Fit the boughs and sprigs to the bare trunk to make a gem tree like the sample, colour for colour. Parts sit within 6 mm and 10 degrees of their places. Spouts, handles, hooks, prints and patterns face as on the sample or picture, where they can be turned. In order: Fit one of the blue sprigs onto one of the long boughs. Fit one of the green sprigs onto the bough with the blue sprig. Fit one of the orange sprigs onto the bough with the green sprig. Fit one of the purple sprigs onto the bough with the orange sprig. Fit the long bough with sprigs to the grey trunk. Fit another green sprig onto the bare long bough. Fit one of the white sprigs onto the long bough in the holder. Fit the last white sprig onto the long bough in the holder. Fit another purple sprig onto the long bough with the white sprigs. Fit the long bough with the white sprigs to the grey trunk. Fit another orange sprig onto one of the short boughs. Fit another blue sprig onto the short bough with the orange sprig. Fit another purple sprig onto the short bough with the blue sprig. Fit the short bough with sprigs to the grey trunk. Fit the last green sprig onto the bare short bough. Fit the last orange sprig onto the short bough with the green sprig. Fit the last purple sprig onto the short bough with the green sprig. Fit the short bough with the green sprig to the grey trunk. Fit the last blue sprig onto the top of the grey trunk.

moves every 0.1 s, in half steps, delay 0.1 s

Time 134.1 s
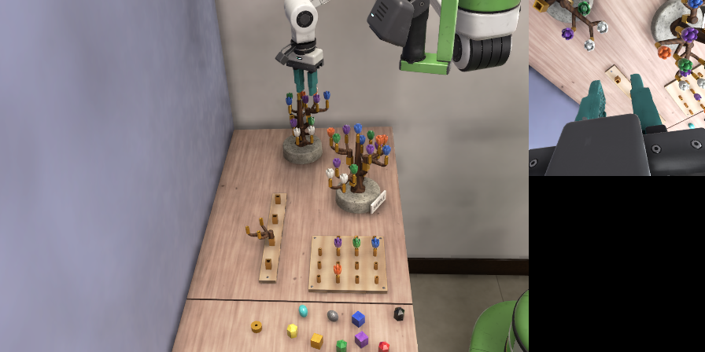C536 R516705620501600500585500448032e588617645

R510534415500460500500
R511536417498462500500
R513538419498462500500
R513538419500462500500
R513540419500460500500e452516485
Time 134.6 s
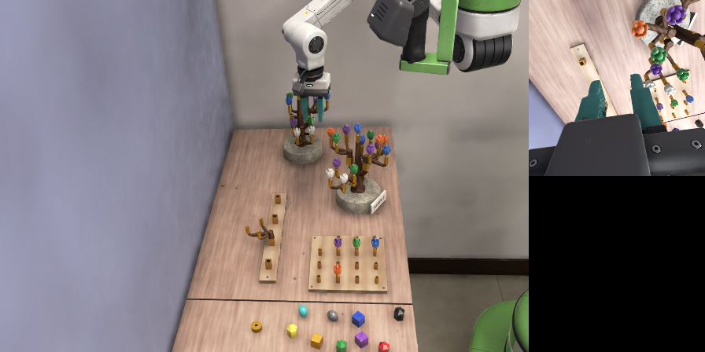C536 R519714598500600500598500481032e578621643

R517542422500460500500e448518481
R519544422500462500500
R519544422500462500500
R518546424498462500500
R518546426498460500500
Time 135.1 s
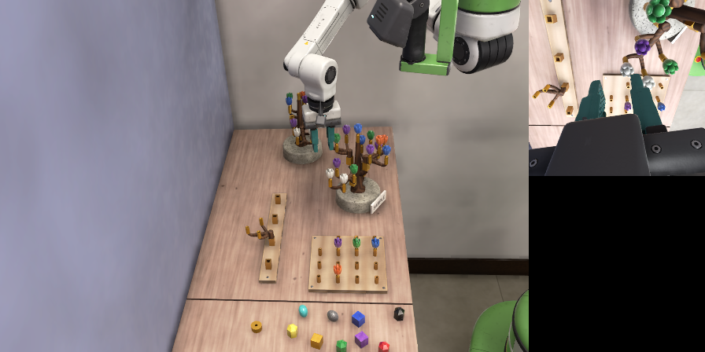C536 R523726577500600500599500517032e563628637

R520548426500460500500
R522548426500462500500
R524548427500462500500
R524550429500462500500
R524550429500460500500
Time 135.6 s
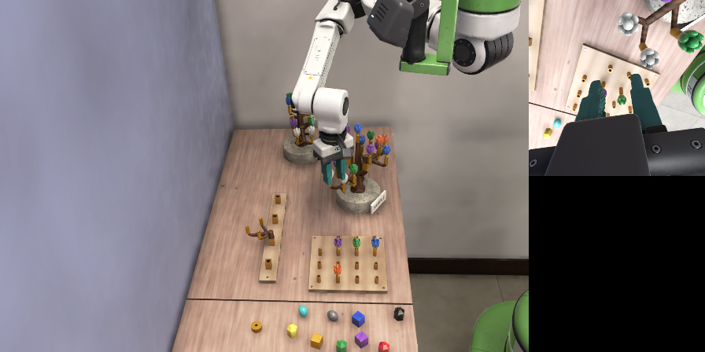C536 R529740557500600500586500551032e547639626

R524552431500460500500
R525552433500462500500
R527554433500462500500
R529556437500462500500
R526554443498464500500
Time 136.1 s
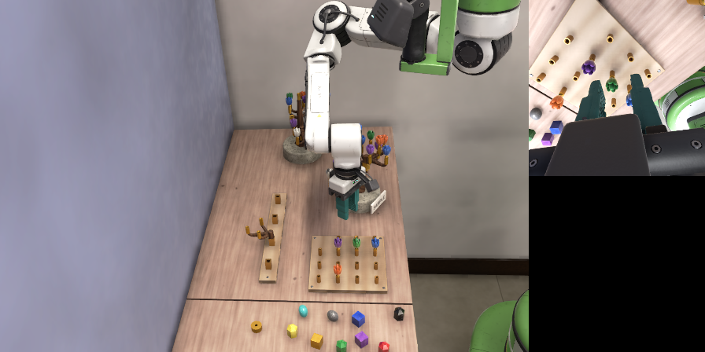C536 R536754540500600501562499578032e533652609

R520546460498472500500
R513536476500480500500
R506520489500490500500
hold
hold
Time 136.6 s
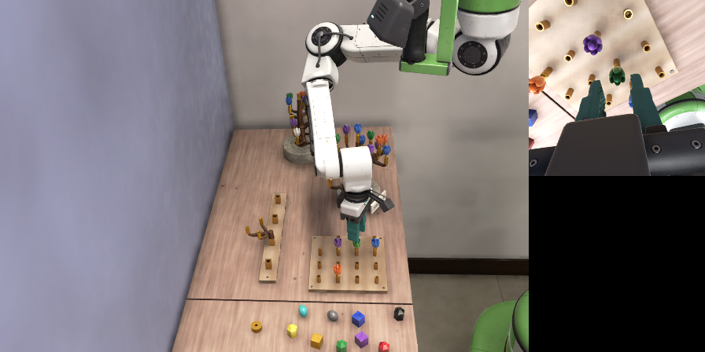C536 R539762534500600500549500587032e530658602

hold
R502524500
R502546500
R500546500
R500532500
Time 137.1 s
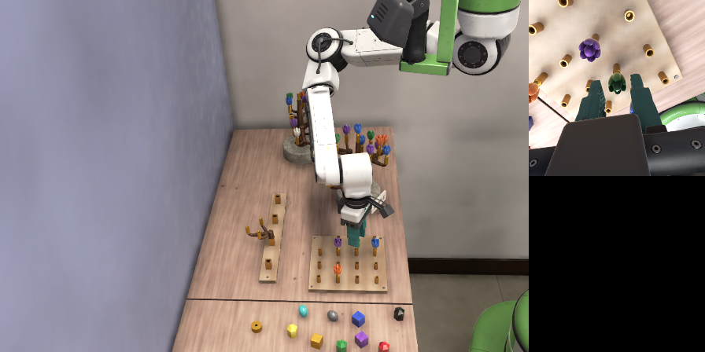C536 R539770534500600500550500587032e530663601

R500516500
hold
hold
R500498500500500502468
hold
hold
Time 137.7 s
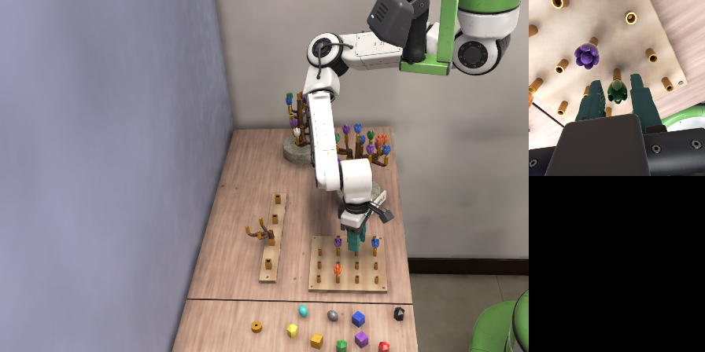C536 R539771534500600500550500587032e530665600

hold
hold
hold
hold
hold
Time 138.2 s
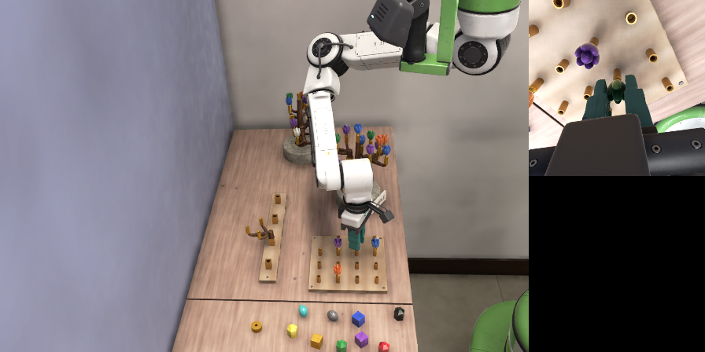C536 R539771534500600500550500587020e530665600

R500496500
R500474500
R498448500
R488426502500500498500
R471420504
R442430510
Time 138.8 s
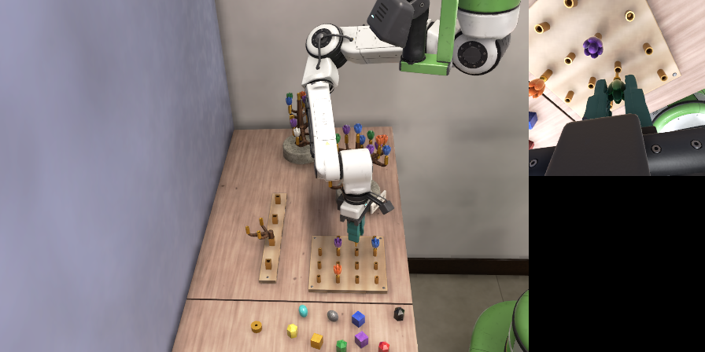C536 R537760534500600500550500587020e530654603

R417448515
R399466519500500498500
R393478518
R390488519
R390494519500500500500
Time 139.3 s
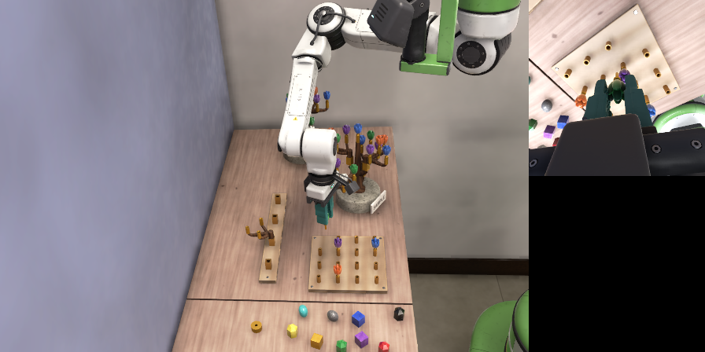C536 R514749538502600500549499587020e531647605

R388498519
R390500519500500500500
R392502520
R399504517500500500500
R421504514
